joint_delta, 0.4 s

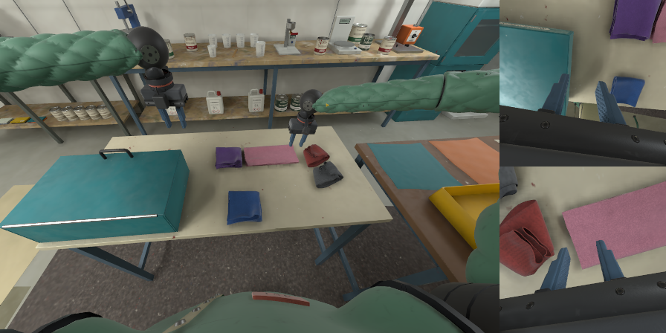R joints 100 52 -117 108 -87 66 -126, 738 -277 87, 0 9 -100, 3 100 9, 39. L joints 104 52 -96 122 99 -89 62, 641 192 292, 0 0 -100, -11 -99 0, 39. Torso joints 687. Base. Head -5 48. Camera 135 -7 626, 66 -6 -75, -9 -100 0

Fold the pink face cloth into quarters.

R492500501496499492491500 B500500500
